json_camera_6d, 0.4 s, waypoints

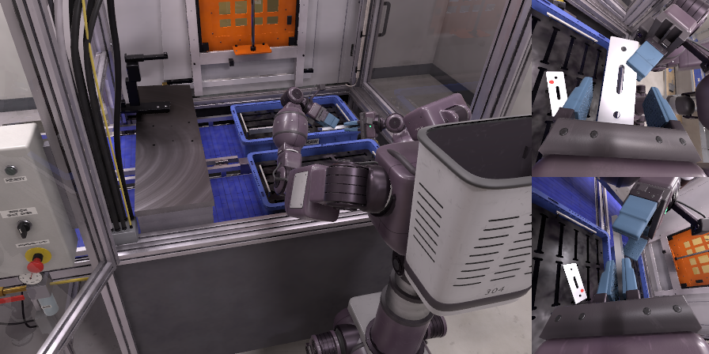R 308 -189 1603, -91 2 41, -10 -98 -16, 9. L 242 -205 1615, 84 48 23, 19 13 -97, 76. Camera 1922, 1 -80 -60
{"right": {"position": [0.308, -0.189, 1.603], "rotation": [-0.395, 0.183, -0.901, -0.096, -0.983, -0.157], "gripper": 0.009}, "left": {"position": [0.242, -0.205, 1.615], "rotation": [0.499, -0.866, -0.017, 0.194, 0.131, -0.972], "gripper": 0.076}}

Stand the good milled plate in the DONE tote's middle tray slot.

{"right": {"position": [0.330, -0.193, 1.607], "rotation": [-0.393, 0.182, -0.901, -0.093, -0.983, -0.158], "gripper": 0.000}, "left": {"position": [0.215, -0.214, 1.611], "rotation": [0.499, -0.867, -0.018, 0.204, 0.137, -0.969], "gripper": 0.076}}
